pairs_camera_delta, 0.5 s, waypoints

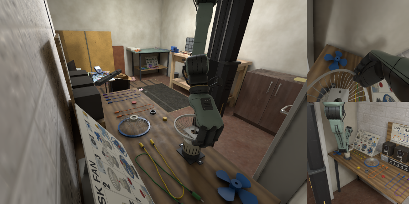R 176 135 489, -5 86 50, 16 51 -85, 0, tips 20 48 148, 27 66 150, 4 63 150, -16 60 146. Camera 1301, 3 -89 -46

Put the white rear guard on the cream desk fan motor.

position x=+0 y=+10 z=+5 rotation rx=-0.1 ry=+0.0 rz=+0.1 thumb thumb_x=+1 thumb_y=+35 thumb_z=-18 index index_x=-1 index_y=-22 index_z=-11 middle middle_x=+1 middle_y=-10 middle_z=-5 ring ring_x=+0 ring_y=+0 ring_z=+0
